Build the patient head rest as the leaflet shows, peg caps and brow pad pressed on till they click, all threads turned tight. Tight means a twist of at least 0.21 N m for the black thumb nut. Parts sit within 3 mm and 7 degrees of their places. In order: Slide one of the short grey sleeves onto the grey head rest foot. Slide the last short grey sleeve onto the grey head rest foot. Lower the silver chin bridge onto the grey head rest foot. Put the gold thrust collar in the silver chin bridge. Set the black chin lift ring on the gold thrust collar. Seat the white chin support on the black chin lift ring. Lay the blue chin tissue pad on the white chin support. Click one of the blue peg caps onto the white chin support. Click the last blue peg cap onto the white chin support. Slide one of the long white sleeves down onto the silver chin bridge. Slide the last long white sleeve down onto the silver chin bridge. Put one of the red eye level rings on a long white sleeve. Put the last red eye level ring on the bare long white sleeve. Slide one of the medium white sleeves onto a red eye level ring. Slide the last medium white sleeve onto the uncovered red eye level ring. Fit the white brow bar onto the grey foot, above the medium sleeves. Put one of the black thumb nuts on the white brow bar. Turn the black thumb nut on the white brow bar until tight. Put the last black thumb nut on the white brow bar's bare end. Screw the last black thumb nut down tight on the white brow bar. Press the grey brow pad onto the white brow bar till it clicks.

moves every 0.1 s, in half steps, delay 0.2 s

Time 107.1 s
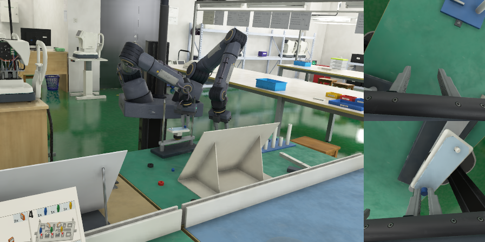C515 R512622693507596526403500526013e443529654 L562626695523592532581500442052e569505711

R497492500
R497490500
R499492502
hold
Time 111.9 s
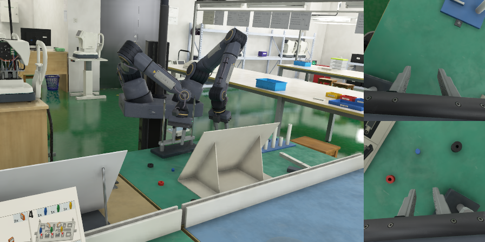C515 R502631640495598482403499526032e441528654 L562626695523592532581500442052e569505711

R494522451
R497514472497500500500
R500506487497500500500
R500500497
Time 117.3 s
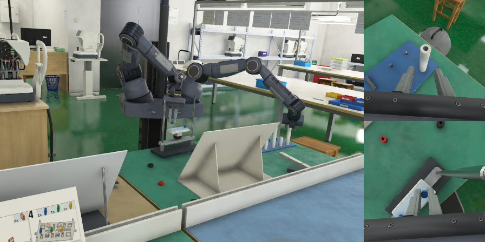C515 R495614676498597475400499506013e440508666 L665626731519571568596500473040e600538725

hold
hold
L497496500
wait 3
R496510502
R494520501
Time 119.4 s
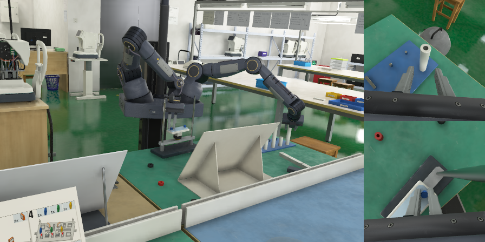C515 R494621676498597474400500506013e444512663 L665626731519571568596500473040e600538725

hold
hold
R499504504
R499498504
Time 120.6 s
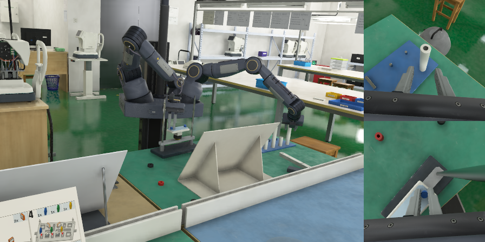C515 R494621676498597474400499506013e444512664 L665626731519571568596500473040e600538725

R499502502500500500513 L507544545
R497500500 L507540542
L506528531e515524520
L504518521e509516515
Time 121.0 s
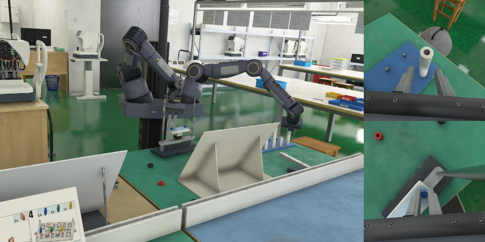C515 R494621676498597474400499506013e445512663 L667633738519571568596500473040e602542727

L503510513
L499502504
hold
hold
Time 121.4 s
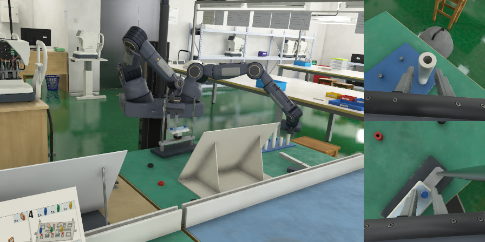C515 R494621676498597474400499506026e445512663 L668638742519571568596500473040e604545730

L499498502500500500460
hold
hold
hold
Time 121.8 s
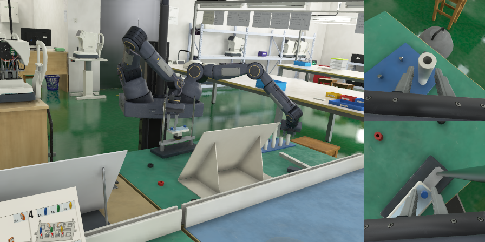C515 R494621676498597474400499506026e445512663 L668638743519571568596500473040e604545730

hold
hold
hold
hold
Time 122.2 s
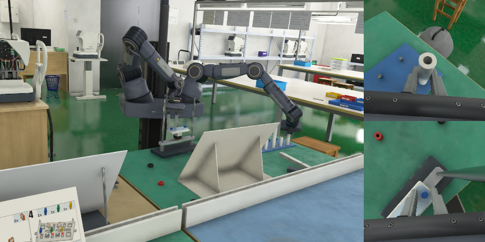C515 R494621676498597474400499506026e445512663 L668638743519571568596500473021e604545730

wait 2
R499482502 L497482500
R500466500 L497462500
R511460496e485484509 L494438501
R524464486e496494505 L484424500500496500500
R543482463497502500500e515510497 L463422495500488500500
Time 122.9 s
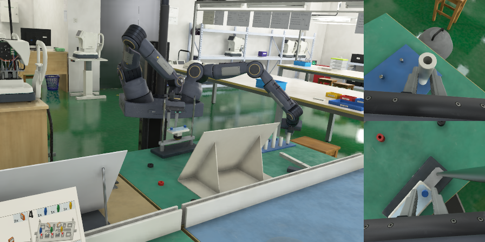C515 R494618676498597474400499506026e443509665 L668635743519571568596500473021e603542730

R556502440494502501500e529526487 L438430488500482500500
R544516417494502501500 L414442482502476501500
R517518400496502499500 L400454480500472503500
R488518397494502498500 L397460481500470500500
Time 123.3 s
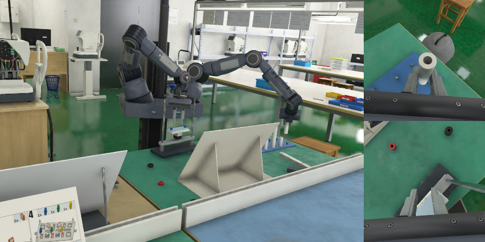C515 R503614668497596473400499507026e445511664 L661619741515571569598499480021e599528731

R467518398 L396458479500468500500
R454518401496500499500e454522481 L394460478502468501500
R446518402494500501500e453524482 L394460475502468501500
R446518407494502501500 L396460475500470500500
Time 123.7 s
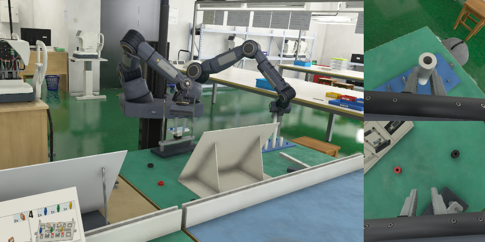C515 R503618646497595470400499509026e441516660 L640610737500571570600499501021e593516731

R446518405 L396458475499470502500
R447516403496500499500 L395458474500468503500
R449516404496500499500 L395458471502466501500
R460514416496502499500 L400458470500468500500
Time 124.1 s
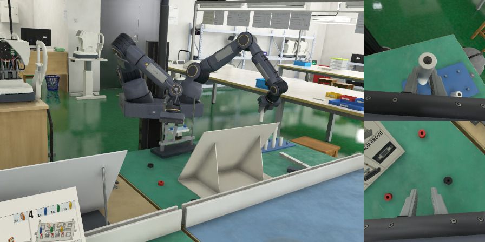C515 R492622625496594467400499509026e432521657 L618602731484571568597499523021e586506732

R468510425e483532486 L399454469499468502500
R478506448 L400454468499468502500
R487502469497500500500 L400454468502470501500
R494500488 L404454469502474501500
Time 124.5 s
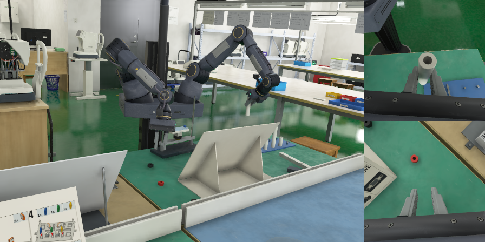C515 R483626606496594465401499510026e426527654 L596592725468571563589500545021e579498735

L404452469499478502500
R499498502 L404450469499482502500
L406452470502486501500
L406452470502488501500
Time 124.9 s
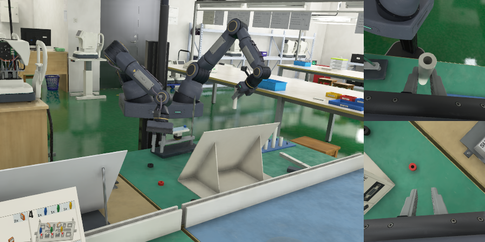C515 R481626601496593464401499510026e426528653 L575583718457571556579500562021e572491739

L405452471500490500500
L406452473499494502500
L411452474499496502500
L419456476
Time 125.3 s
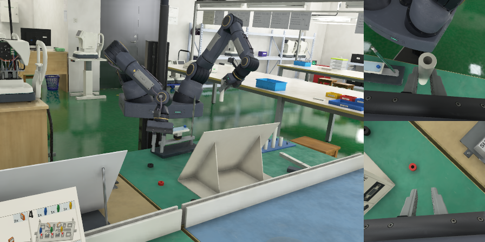C515 R481626601496593464401499510026e426528654 L555572711452571552573499568021e566485743

L433464481
L453476488
L471486494500498500500
L486492499
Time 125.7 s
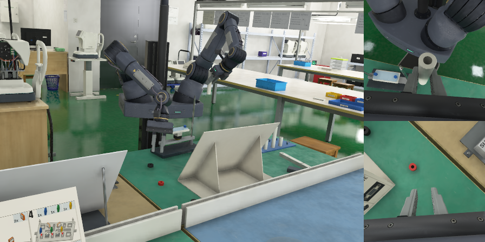C515 R481626601496593464401499510026e426528654 L537563706451571551572500569021e561483745

hold
hold
hold
hold
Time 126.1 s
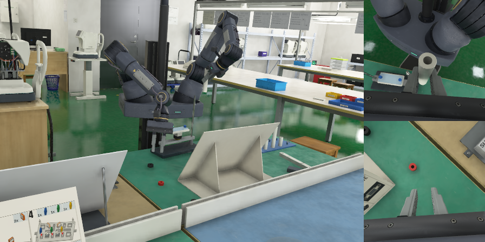C515 R481626601496593464401499510026e426528654 L534561705451571550571500570021e560482745

hold
L500500503
L502502504
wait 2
L499498502
L497498500
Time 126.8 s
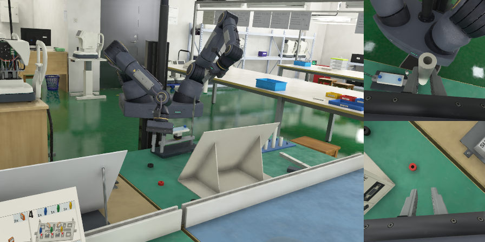C515 R481626601496593464401499510026e426528654 L534562705451571551571500570021e561483745

L487500497
L474502494
L458504492
L448504488e502506481
L454506491e504506480
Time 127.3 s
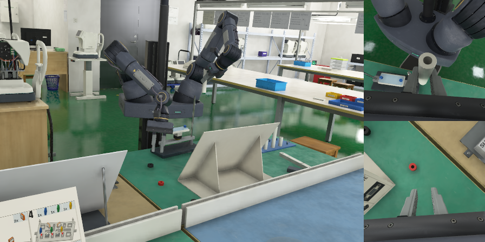C515 R481626601496593464401499510026e426528654 L531562704451571551572499570021e560483744

L464510494e498504480
L478518498
L494526501
L499528502
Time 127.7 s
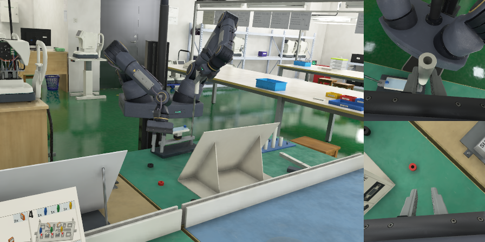C515 R481626601496593464401499510026e426528654 L522564702451571551572499570021e560483740

L500524503
L500518503
L499514502
hold
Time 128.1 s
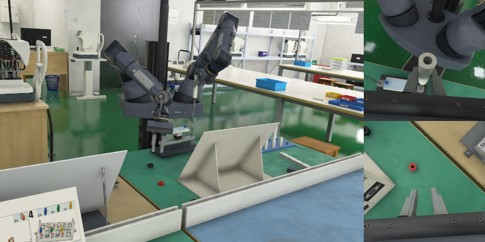C515 R481626601496593464401499510026e426528654 L521570702451571551572500570021e560485737

hold
hold
L500516503
L502538501
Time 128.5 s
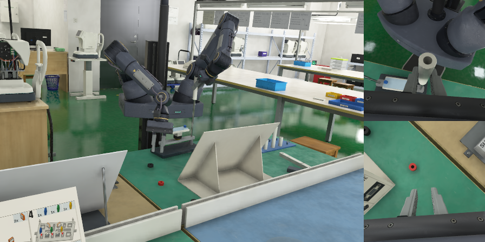C515 R481626601496593464401499510026e426528654 L521572702451571551571500570021e561485736

L500564500
L499584502
L499596502
L500598503
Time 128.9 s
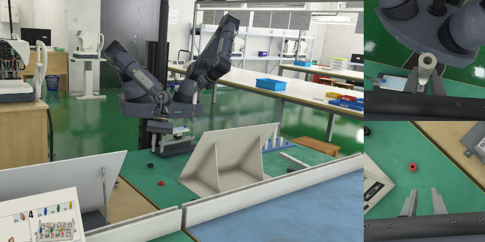C515 R481626601496593464401499510026e426528654 L521580702451571551572500570021e562488731

L500596503
L499596502
L499594502500500500500
L500582500
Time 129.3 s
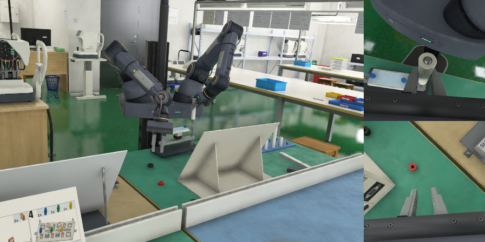C515 R481626601496593464401499510026e426528654 L521601702451571551572500570021e565497717

L500562503
L500540503
L499524502
L499514502500500500513
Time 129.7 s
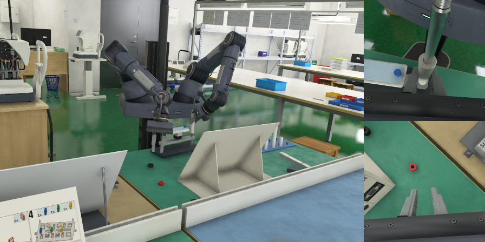C515 R481626601496593464401499510026e426528654 L521619702450570551572500570021e567509706

hold
hold
hold
hold
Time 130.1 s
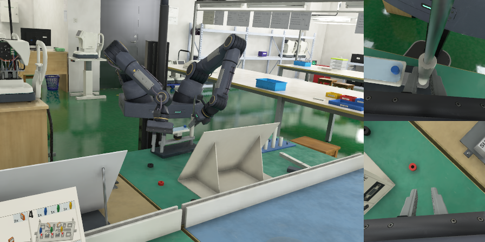C515 R481626601496593464401499510026e426528654 L521623702451570551572500570021e567512703

hold
hold
hold
L510494490
L522488479
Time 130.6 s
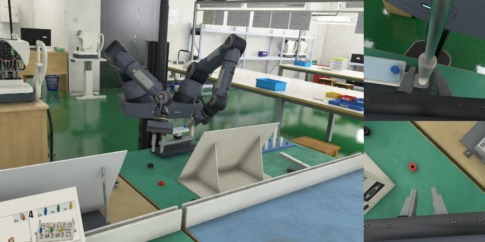C515 R481626601496593464401499510026e426528654 L521623702451570551572500570034e567512703

L535482469
L547480464500502500506
L567486475500508500500
L584492491500514500500
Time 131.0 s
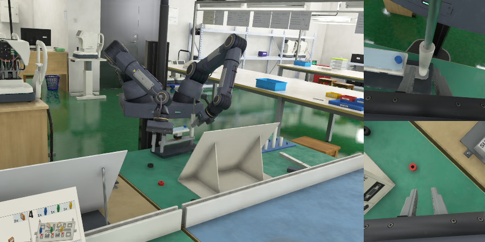C515 R481626601496593464401499510026e426528654 L527620696451570551572500570034e568511704

L596498506500518500500
L600504517500520500500
L603508522500524500500
L603506522498524499500
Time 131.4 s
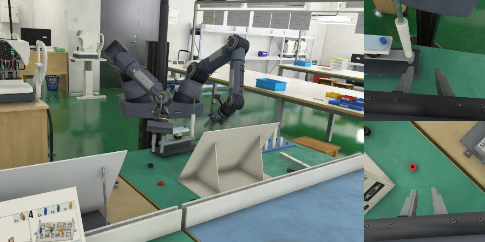C515 R481626601496593464401499510026e426528654 L546619695456570556579500562040e572513706

L606506522498524499500
L608506523500524500500
L605508523501524498500e528526507
L603508522501524498500
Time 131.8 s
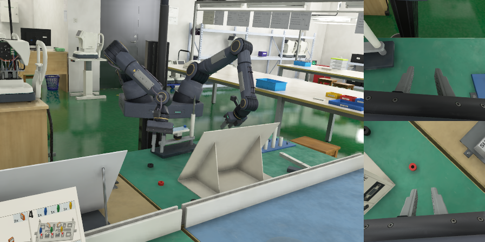C515 R481626601496593464401499510026e426528654 L569621699467571562588501547040e577516708

L603506522500524500500
L604506521498524499500
L606508522498524499500
L604508521500524500500
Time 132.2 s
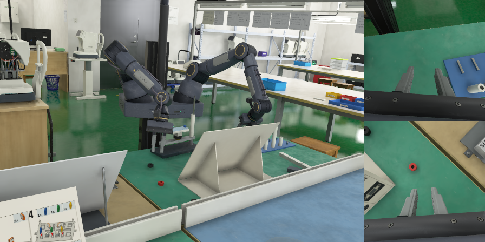C515 R481626601496593464401499510026e426528654 L592622703478570567595501531040e583521710

L604506521501524498500
L604506521500524497500
L603506519498524499500
L597506517498522499500
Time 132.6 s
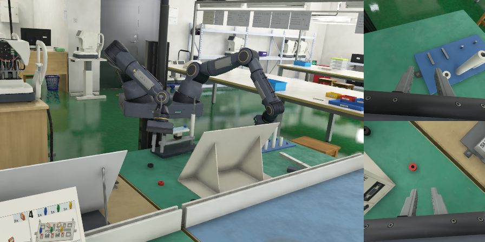C515 R481626601496593464401499510026e426528654 L616624708490570571599500513040e587527711

L581504514498520499500
L562504512498516499500
L542502508500510497500
L523500506501506498500
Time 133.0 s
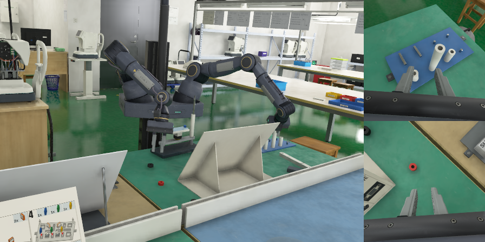C515 R481626601496593464401499510026e426528654 L636625711501571571600501498040e591534713

L510498503
hold
L497498500
hold
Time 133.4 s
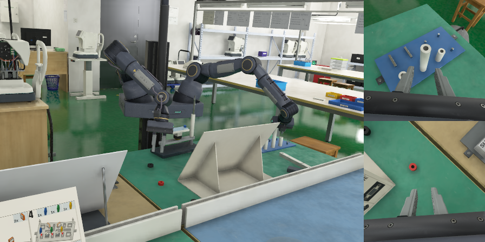C515 R481626601496593464401499510026e426528654 L641626712504570571600500494040e593537713

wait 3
L496498502
hold
L497496500
hold
hold
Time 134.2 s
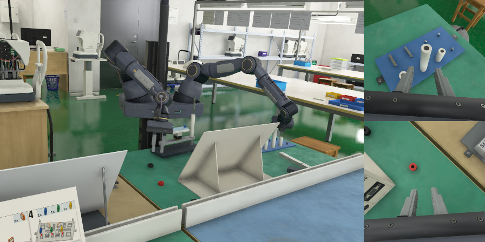C515 R481626601496593464401499510026e426528654 L641626712504570571600500494040e593537713

L498508512
L500520523
L500534538
L501542547
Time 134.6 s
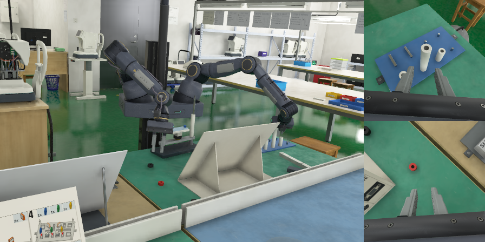C515 R481626601496593464401499510026e426528654 L641626712504570571600500494040e593537713

L500540544
L499530533
L499518520
L500510513
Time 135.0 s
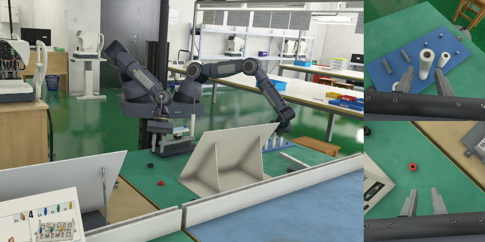C515 R481626602496593464401499510026e426528654 L641635721504570571600500494040e595539716

L499504507
L497500503
hold
L497498500498502499460
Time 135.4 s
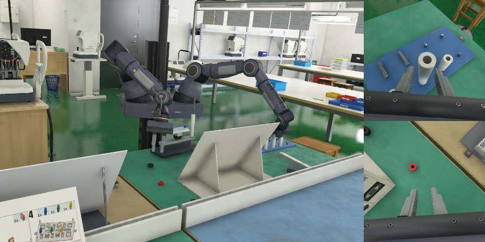C515 R481626601496593464401499510026e426528654 L641638724504570571600500494040e596540716

hold
L499496502500500500500
hold
hold
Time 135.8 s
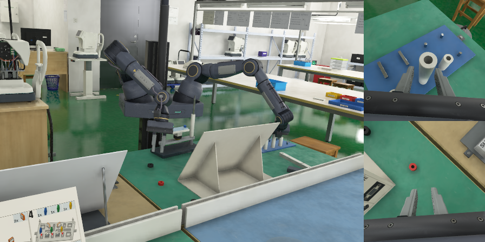C515 R481626601496593464401499510026e426528654 L641638724505571571600500493040e596540716

hold
hold
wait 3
L497482500
L496462502
